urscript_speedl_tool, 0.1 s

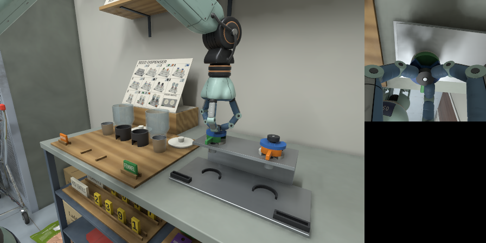R 99 164 506, 0 100 0, 52 0 -85, 23, tips 0 -20 131, 17 9 132, -11 15 131. Base. Camera 311, 0 26 96, 100 0 0

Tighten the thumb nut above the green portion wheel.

speedl(in_tool([0.001, 0.003, -0.064, 0.00, 0.00, 0.00]), a=5)
rq_move(199)
set_thumb([0.000, -0.048, 0.007])
set_index([0.043, 0.025, 0.003])
set_middle([-0.050, 0.022, 0.003])
set_base([0.000, 0.000, 0.00])
